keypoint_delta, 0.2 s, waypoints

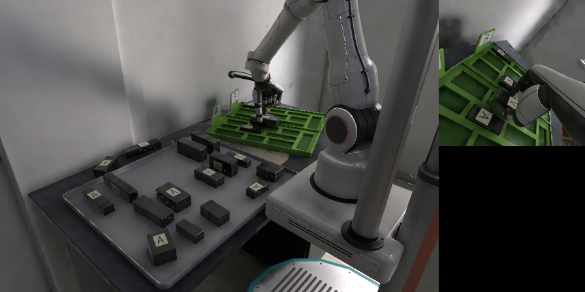R 186 507 1247, 4 100 -3, 42 1 91, 22, tips 21 36 176, 21 96 178, 9 64 89, -15 61 80, -31 59 72. Camera 573, 0 46 89, 100 0 0

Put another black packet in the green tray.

R499507499507500517494499488t503529491i505471491m500500500r500500500l501500500
